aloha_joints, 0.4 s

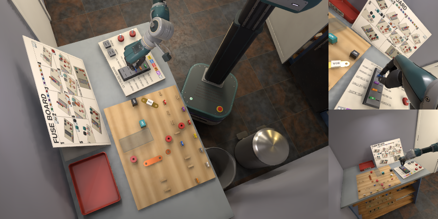R joints -27 64 3 120 16 -71 82, 390 -428 96, 4 -4 -100, 69 -72 6, 0, tips 15 38 124, 17 53 126, 6 45 62, -10 43 56, -22 41 51. Torso joints 872. Base. Camera 839 -220 1045, -32 -3 -95, -33 94 8
[-0.479, 1.110, 0.057, 2.091, 0.271, -1.243, 1.436, 0.00, 0.015, 0.038, 0.124, 0.017, 0.053, 0.126, 0.006, 0.045, 0.062, -0.010, 0.043, 0.056, -0.022, 0.041, 0.051, 0.872, 0.000, 0.000, 0.000]

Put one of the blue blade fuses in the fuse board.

[-0.493, 1.087, 0.042, 1.995, 0.244, -1.139, 1.410, 0.00, 0.017, 0.047, 0.121, 0.018, 0.042, 0.122, 0.006, 0.045, 0.062, -0.011, 0.043, 0.056, -0.022, 0.041, 0.050, 0.872, 0.000, 0.000, 0.000]
